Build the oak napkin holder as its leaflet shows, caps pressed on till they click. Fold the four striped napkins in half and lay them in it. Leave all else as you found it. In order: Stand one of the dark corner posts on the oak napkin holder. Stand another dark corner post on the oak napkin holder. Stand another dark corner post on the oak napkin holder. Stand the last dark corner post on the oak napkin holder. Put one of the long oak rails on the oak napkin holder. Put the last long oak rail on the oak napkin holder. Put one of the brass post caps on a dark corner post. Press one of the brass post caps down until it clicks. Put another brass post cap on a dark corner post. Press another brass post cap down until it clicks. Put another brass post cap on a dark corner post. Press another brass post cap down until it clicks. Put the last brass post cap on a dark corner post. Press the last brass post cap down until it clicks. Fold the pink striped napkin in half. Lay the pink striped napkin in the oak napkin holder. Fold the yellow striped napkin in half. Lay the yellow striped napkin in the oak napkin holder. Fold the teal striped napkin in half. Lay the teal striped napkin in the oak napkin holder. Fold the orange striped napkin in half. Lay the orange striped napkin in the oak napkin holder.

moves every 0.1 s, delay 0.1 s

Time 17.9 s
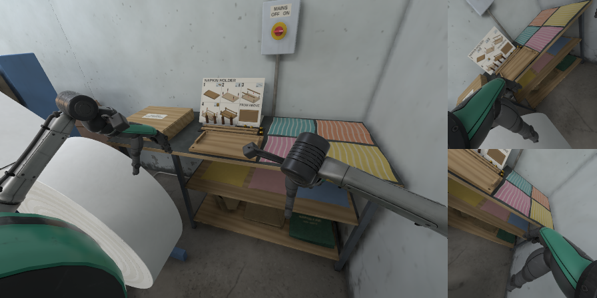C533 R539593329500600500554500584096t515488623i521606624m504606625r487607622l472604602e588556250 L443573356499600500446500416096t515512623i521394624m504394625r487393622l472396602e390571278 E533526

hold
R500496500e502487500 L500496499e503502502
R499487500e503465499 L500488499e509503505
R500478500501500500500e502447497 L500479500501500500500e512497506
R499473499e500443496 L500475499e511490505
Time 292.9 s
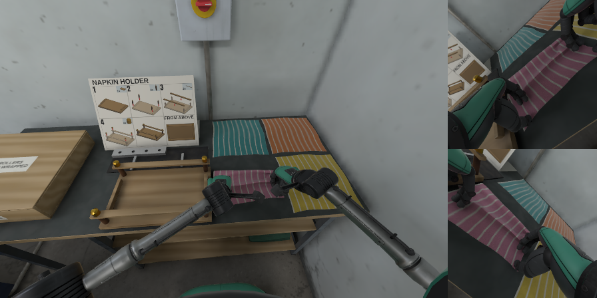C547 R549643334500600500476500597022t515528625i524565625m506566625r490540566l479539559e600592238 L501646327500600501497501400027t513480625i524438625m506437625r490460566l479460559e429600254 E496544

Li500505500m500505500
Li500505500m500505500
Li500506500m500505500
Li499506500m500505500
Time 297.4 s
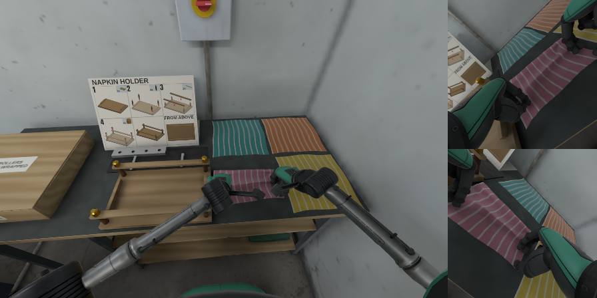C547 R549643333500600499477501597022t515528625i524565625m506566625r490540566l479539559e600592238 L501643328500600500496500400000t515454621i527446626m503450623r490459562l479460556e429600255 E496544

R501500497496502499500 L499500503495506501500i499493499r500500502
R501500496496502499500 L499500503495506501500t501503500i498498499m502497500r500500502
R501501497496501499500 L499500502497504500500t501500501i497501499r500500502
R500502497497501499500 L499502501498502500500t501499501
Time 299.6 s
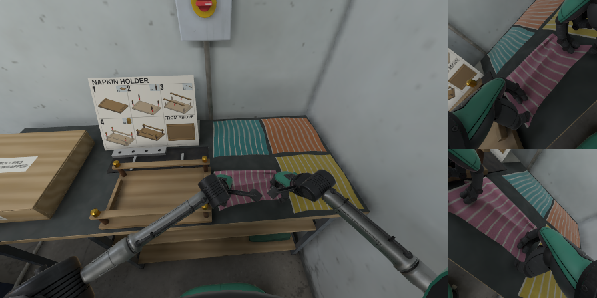C547 R549645327502600492480508598023t515528625i524568626m506565625r490540566l479539559e600592237 L501645326499600492486492401023t514472624i524434625m506433625r490460566l478461559e428599256 E496544

R502503487i499496500 L502502487m500503500
R502503487i499495499 L502502487
R502503487i499494499 L502502488
R503503486i500492498 L502502488
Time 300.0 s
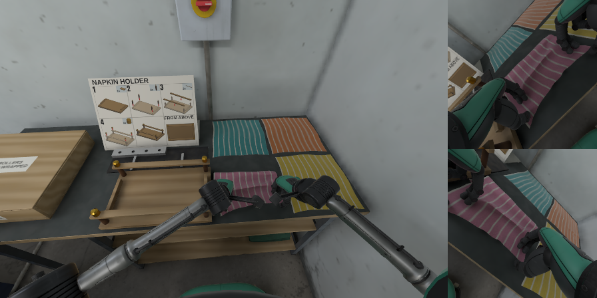C547 R549645323502600492480508598024t515528625i524570626m506565625r490540566l479539559e602591233 L502645321499600492486492401023t514472624i524434625m506434625r490460566l478461559e427600254 E496544

R503503487i500493499 L502502488
R503502487 L502502488
R502502487 L502502488m501502500
R502502487 L502502488i500501500
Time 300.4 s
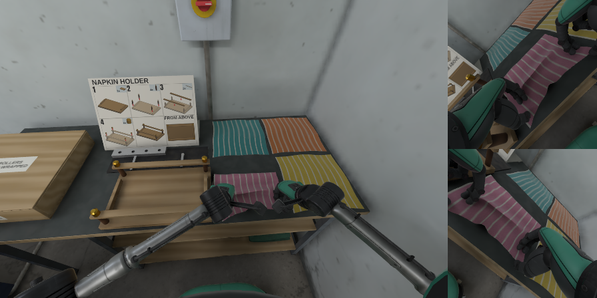C547 R550645318502600492480508598021t515528625i524564625m506565625r490540566l479539559e603589229 L502645317499600492486492401023t514472624i524434625m506435625r490460566l478461559e427601251 E496544

R502502487 L502502488
R502502488 L502502487e497500497
R502502488i499498499 L502502487
R502502487i499499499 L502502488m499501500
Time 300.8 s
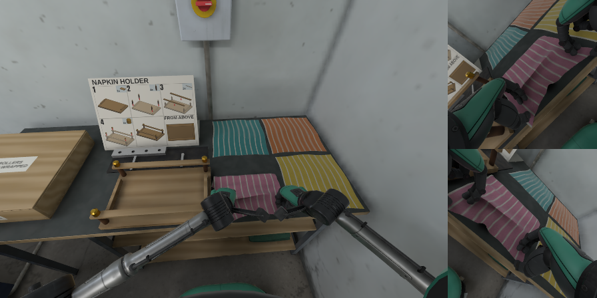C547 R550645314502600492480508598021t515528625i524563625m506565625r490540566l479539559e605587226 L503645313499600492486492401022t514472624i524434625m507435625r490460566l478461559e426601250 E496544

R502501487 L502502488
R502501488i500502500 L502501489m499500500
R502498492i501503501 L501498492
R501494496m500498500 L500495496i500501501
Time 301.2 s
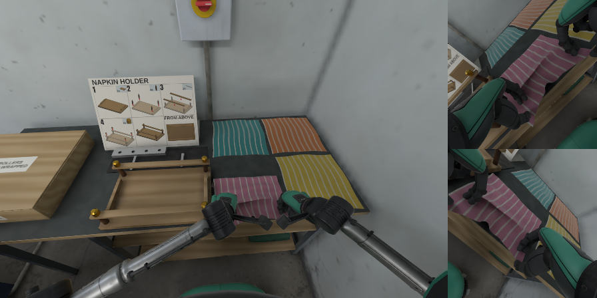C547 R551645309502600491480509598021t515528625i523563624m506567625r490540566l479539559e606585222 L504645309499600492486492401022t514472624i524434625m506436625r490460566l478461559e426602248 E496544

R500493499 L500493499
R500494500 L500494500m500499500
Li500500499
Rm500501500
